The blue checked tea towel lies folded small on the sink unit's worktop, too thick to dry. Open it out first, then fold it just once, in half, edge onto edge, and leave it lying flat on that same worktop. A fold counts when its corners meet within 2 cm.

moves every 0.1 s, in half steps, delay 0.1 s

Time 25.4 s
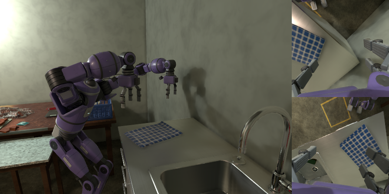C514 R473568486500600500536500593128e401527448 L543585589500600500535500594128e488538651

hold
R502504498500508500500 L493502493500502500500
R506508497500518500490 L481506484500506500490
R515516493500534500500 L467514469500510500500
R521524490500552500488 L452518455500514500488
R525528486500562500500 L443522446500518500500
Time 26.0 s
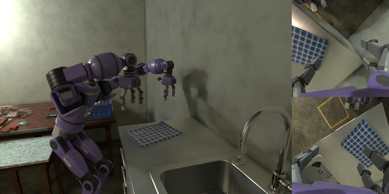C514 R476571485500600500553500584116e401527449 L537587584500600500540500591116e488538651

R526530484500566500491e512498505 L437524442500518500491
R525532486500568500500e510496505 L435524441500518502500e506494482
R527530489500568498491e514500505 L435522441500518502491e506492478
R527532487500568500500e516504504 L437522442498520500500
R526532484500568500491e516504504 L435524441500520502491
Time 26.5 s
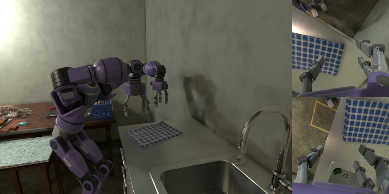C514 R483579482500600500594500535096e405527450 L520594568501600500556499583096e490537647

R527530487500570498500e516500506 L436524439500518502500
R527530487498570500492e516500506 L434528439500518502491
R525530486500566500500e518502506 L434528439498518500500
R525530486500564498492e516502506 L434528439498518500492
R525530486500566498500 L430530437500518502500
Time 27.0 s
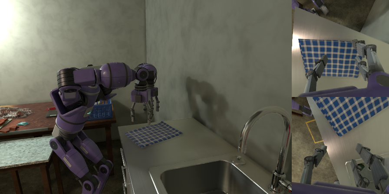C514 R490588478499600500596501471079e410528451 L502601551501600500570499572079e493537636

R527530487500568500492 L428530433500518502492
R527532487500568500500 L428532433500518500500
R527530487498568498490 L428534435498518500491
R525530486498568498500e519500510 L428534437498516502500e505506424
R525530488500568500500e523498514 L432534437498516502500e501506424
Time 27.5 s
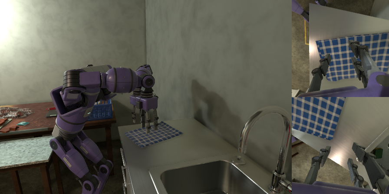C514 R498597474500600500558500418059e416530453 L482610533500600500581500559059e497538617

R527528487500568500500e523502512 L449538449498514504500e502514438
R525528486500564500500e521506510 L469542465497510506500
R521524490500552498500 L486538479495504506500
R515518495498536498500 L497530492
R508508497498520498500 L500516498498500502500
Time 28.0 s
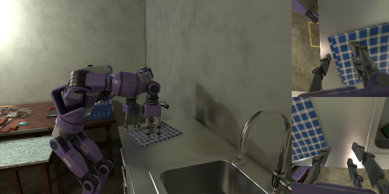C514 R504604471500600500504500400059e422530456 L472620522497600499586503551059e498543602

hold
hold
R500500500500500500500
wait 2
L500504498
L498506496
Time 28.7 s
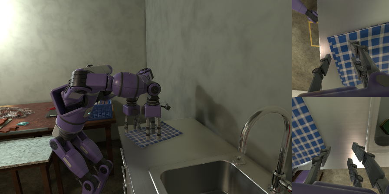C514 R505605470500600500498500400059e423531457 L472622522496600498586504551059e498544602

L498510496
L498510496
L498510498
L498510498
L498512500
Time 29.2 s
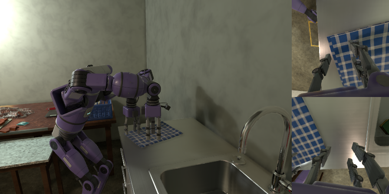C514 R505605470500600500498500400059e423531457 L471624521497600498586504551059e499546601

L498512500
L500510500
L500510500
L500512500
L500512500
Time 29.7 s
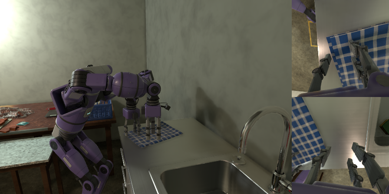C514 R505605470500600500498500400059e423531457 L471627521496600498586504551059e499547600

L500510500
R500500500 L500514500
L500500500
hold
hold
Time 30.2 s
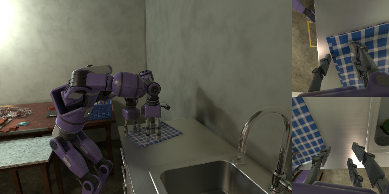C514 R505605470500600500498500400059e423531457 L471628521497600499586503551059e499548600

hold
hold
hold
L502504502498498502500
L504504502498498502495
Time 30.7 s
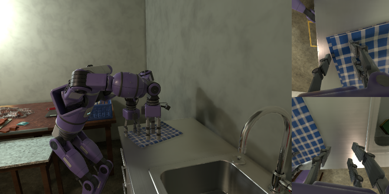C514 R505605470500600500498500400059e423531457 L471628521497600498586504551059e499548600

L504504502
L504506502500500502491
L506504503
L504506502498500502496
L504506502
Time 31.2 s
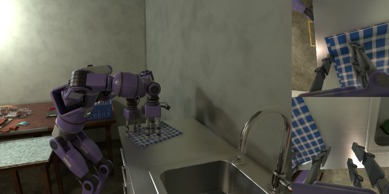C514 R505605470500600500498500400059e423531457 L472628522496600498586505552049e499548601

L504506502498500502496
L504506502498498504500
L504506502498500504490
L504506502
L502506502498500504500
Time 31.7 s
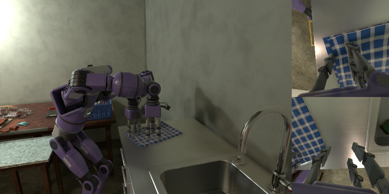C514 R505605470500600500498500400059e423531457 L473628522495600497586506551035e500549603

hold
L502506502
hold
L500506500
hold
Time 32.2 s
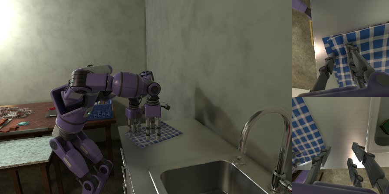C514 R505605470500600500498500400059e423531457 L474628523494600496585508552034e500549605

hold
hold
L502504502498500502495
L504504502
L506504503500500502490
L508504505500500502500
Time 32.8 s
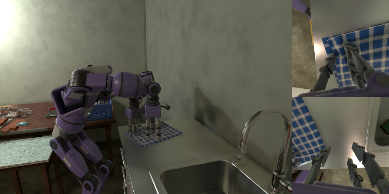C514 R505605470500600500498500400059e423531457 L474628523493600496585508552028e500550606

L508504505498500502490
L508504505498500502500
L508504505498500502483
L508504505498500502500
L506504505
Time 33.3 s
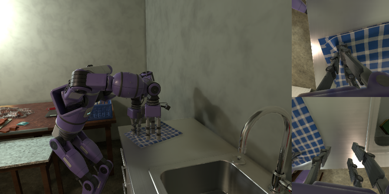C514 R505605470500600500498500400059e423531457 L477628524491599494585510551000e501551608

L506502503
L506502503
L506502503
hold
hold
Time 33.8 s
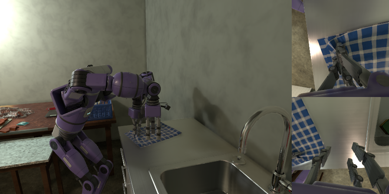C514 R505605470500600500498500400059e423531457 L478628525491599494585511551000e501551610

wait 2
L502498500500500500510
L502496502
L502494500
L500492500
L500494500500500500495
L500498500500500500495
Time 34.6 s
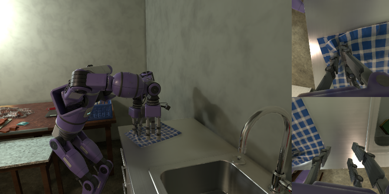C514 R505605470500600500498500400059e423531457 L478627525491599494585511551010e501551610

L500502500500500500495
L500502500500500500495
L498500500
hold
hold
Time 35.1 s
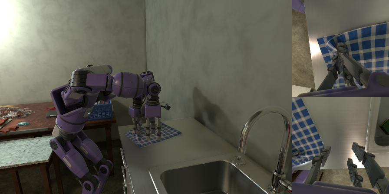C514 R505605470500600500498500400059e423531457 L478627525491599494585511552000e501551610

hold
L500504500
L500506500
L500508500
L500506500
L500504500
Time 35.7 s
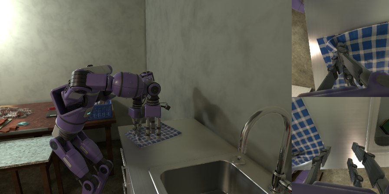C514 R505605470500600500498500400059e423531457 L478628525491599494585511551000e501551610

hold
hold
L500502500500500500509
hold
hold
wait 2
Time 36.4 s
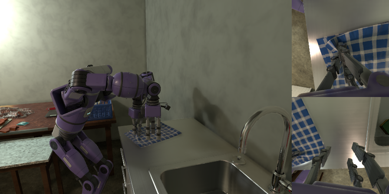C514 R505605470500600500498500400059e423531457 L478628525491599494585511551007e501552610

L502502500500500500495
hold
L500502500
hold
hold
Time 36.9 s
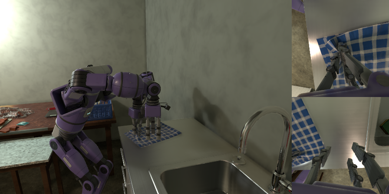C514 R505605470500600500498500400059e423531457 L478628525491599494585511551001e501552610

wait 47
L500502500500500500517
hold
hold
hold
hold
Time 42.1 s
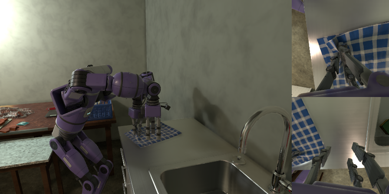C514 R505605470500600500498500400059e423531457 L478628525491599494585511551013e501552610

hold
hold
L500506500
L500506500500500500483
hold
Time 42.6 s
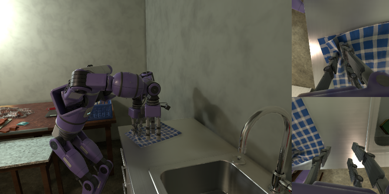C514 R505605470500600500498500400059e423531457 L478628525491599494585511551016e501552610

hold
hold
L500504500
hold
hold
L500500500
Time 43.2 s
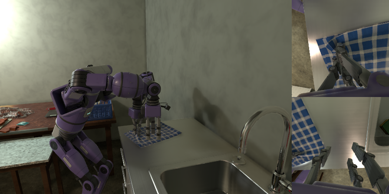C514 R505605470500600500498500400059e423531457 L478629525491599494585511551000e501552610

hold
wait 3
R500500500500510500500 L506492501500500496500
R500500498500524500500 L514482501499500492500
R498500498500538500500 L524468502499498488500e493470507
R494500499500548500500 L532462503500498484500e491464507
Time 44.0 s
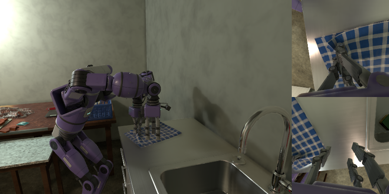C514 R505605470500600500490500401059e423530457 L479627525494600494585509551000e501550610

R485502511500554500500 L544462504498500480500e491468511
R472506523500556500500e479500488 L556470505496500480500e494478522
R452510544500552500500e466502479 L573478509492500481500e497490534
R434512558500550500500e458506474 L585486510488500481500e500500544
R425514567500550500500 L591492513486498483500e499506548
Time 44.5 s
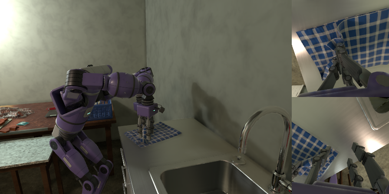C514 R496606477500600500440500420059e418529454 L496618527513599489585495552000e499543615

R425516571500548500500e466502483 L589494511486500483500e498508544
R432520576502540502500e481508488 L577496510487500485500e499508536
R442528579502530504500 L558496508491500487500
R458532584500518504500 L534498503
R469536591 L514498501498500498500
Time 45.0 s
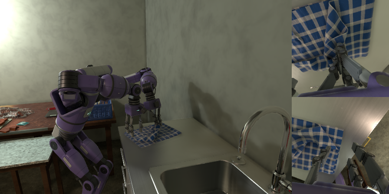C514 R479611495500600499416500446059e411530451 L515616529525595479584489553000e498545626

R473538592500502504500
R476536586500500504500 L500500500
R481528567
R488520543500500502500e532494525
R494510522
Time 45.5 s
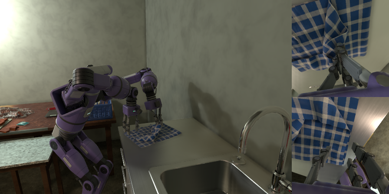C514 R472621519498600497414497449059e424528459 L517616530526594478584489553000e498546626

hold
hold
hold
hold
R498506502
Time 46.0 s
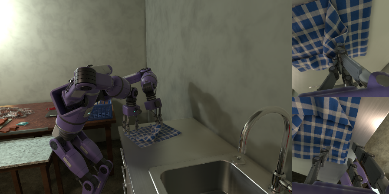C514 R471622521497600498414496449059e426527461 L517616530526594478584489553000e498546626

R496514502
R496520502
R496524504
R496522504
R498518502
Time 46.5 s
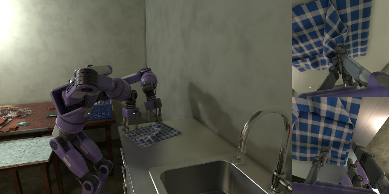C514 R470627522497600498414496449059e427529461 L517616530526594478584489553000e498546626

R500514500
R500508500
hold
hold
R500506500500500504500
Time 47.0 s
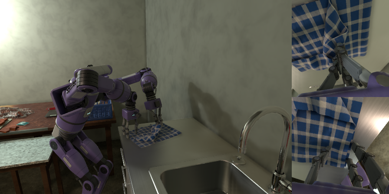C514 R470628522498600498414497449059e428530461 L517616530526594478584489553000e498545626

R500504500497500506494
R500504500
R502504500498498502487
R502504500
R502506502500500504500
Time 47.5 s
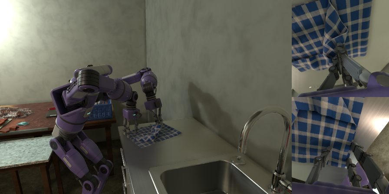C514 R471628522497600497414496448048e429530462 L517616530526594478584489553000e498546626

R502506502
R502506500498500504500
R502506500498500504500
R502506502498500504490
R502506502498500504500
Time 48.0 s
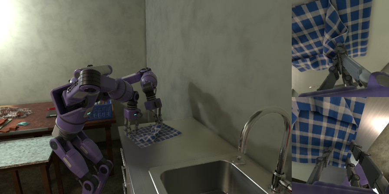C514 R472628523495600497414494449046e431530463 L517616530526594478584489553000e498546626

R502504500498500504500
R502504500
hold
R498506500500500504500
hold
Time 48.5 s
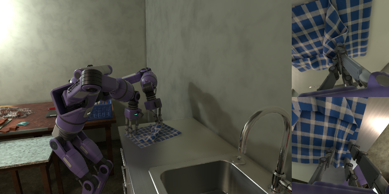C514 R473628523494600496414493449036e432530464 L517616530526594478584489553000e498546626

hold
R500506500
R500506500498500502490
R502504502498500502490
R504504502500500502490
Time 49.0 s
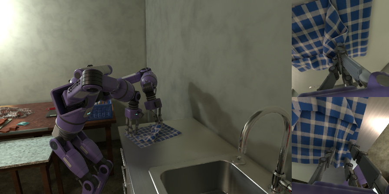C514 R473628523493600495414492449036e433530464 L517616530526594478584489553000e498546626

R506504503500500502490
R506504503498500504490
R508504505498500504490
R508504505500500502490
R508504505
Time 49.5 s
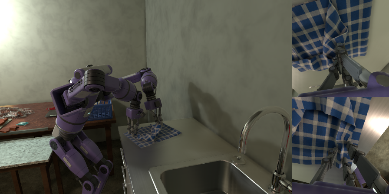C514 R475628525491599494415490449024e435531466 L517616530526594478584489553000e498546626

R506504503500500500490
R506504503500500500491
R506504503500500500491
R506504503500500500491e505496509
R504504502500500500493
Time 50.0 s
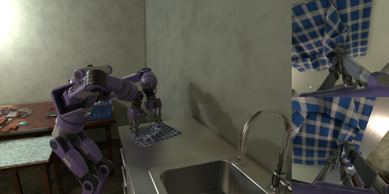C514 R476629526491599495415490449008e436531467 L517616530526594478584489553000e498546626

R500502500
R500502500
hold
hold
R500502500500500500495
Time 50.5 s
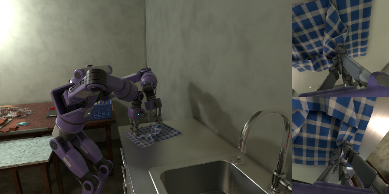C514 R476629526491599495415490449004e437530468 L517616530526594478584489553000e498546626

hold
hold
hold
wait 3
R505490492500490500500 L500494504
R510476483502480498500 L497484510502500500500
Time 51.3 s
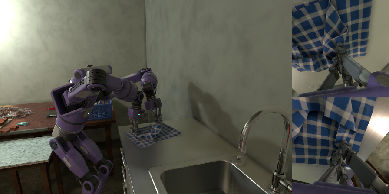C514 R476629526491599495415490449000e437531468 L517616530526594478584489553000e498546626

R517462473504468498500 L497472514506500501500
R521450466504456496500 L494464518508498501500
R524444462504450496500 L494460522508498501500
R524442460504448496500 L494460524508500503500
R524442462504448496500e466492479 L496458524508500503500
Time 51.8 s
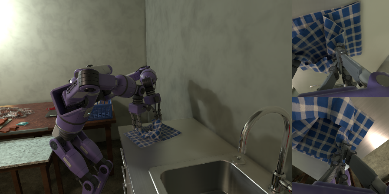C514 R482616517496600496440495420000e430530462 L515607535525595484584487553000e497542628

R526442460504448496500 L496458524508498501500
R526442462502448496500 L496458522508498499500e487470505
R528446464501448494500 L496460522508500499500
R533452467495450489500 L498460522507500495500
R539458472491454487500 L500460520505498490500
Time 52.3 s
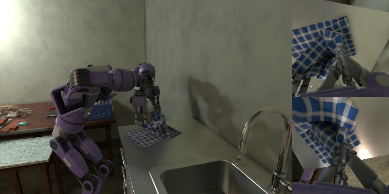C514 R489600507502600498485499401000e422529457 L514595541526596491583483553000e494535631

R543458476487454485500 L500460518503498488500
R546458476486452483500e494488503 L500460518503500486500
R546458476486452481500 L502460518503500486500
R546458476486454481500 L502458520503498486500
R546458476486454481500 L500460518503498486500
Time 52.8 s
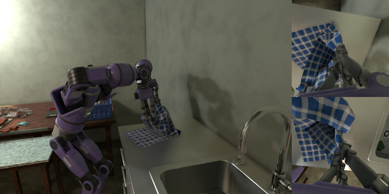C514 R502589500521597491529486405000e420527457 L515584546537593494580471553000e491530634

R547460474486452481500 L500458518504498484500
R546460476486452481500 L502458518504498484500
R546458476486454481500 L500458518501500486500e485480515
R548456479486454481500 L502460520501500486500e483480514
R546458478486452481500e487504491 L500458520503498486500
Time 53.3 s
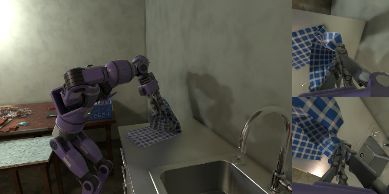C514 R515577493541591493562466430000e417528455 L515573552550586496574459553000e487525638

R546458476486452481500e487504491 L502458518503498486500
R547454474486456479500 L506456517504500484500
R550448479482462476500 L517448516506502482500
R556434483474468473500 L527438513508506481500
R562420486469476469500 L541426510510510479500
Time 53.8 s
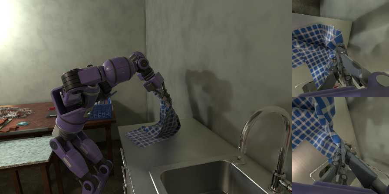C514 R528564487560580500575444466000e415530453 L517559556563578499568446550000e484521641

R564408486467482465500 L553418509510512477500
R566404486465484462500e510482517 L560412508510512475500e498498502
R566404486465486462500e510482517 L560414506513514473500
R565406488465486462500e515488515 L558416506512514475500
R563404488467486463500e517494514 L558414506510512475500e502502500
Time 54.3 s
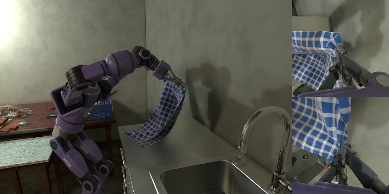C514 R546538483583555491555417500000e419526457 L532536558578562498559427536000e482519641

R561404490470488461500e519496514 L556412505511512473500e508510497
R561402490472490461500e523498516 L556410505511510471500e505506494
R559396498478492462500e528496523 L554400505509506469500e505504488
R552388503486496462500e531494529 L550394507507500467500
R548384507492500461500e537492534 L547390509506496462500e506498478
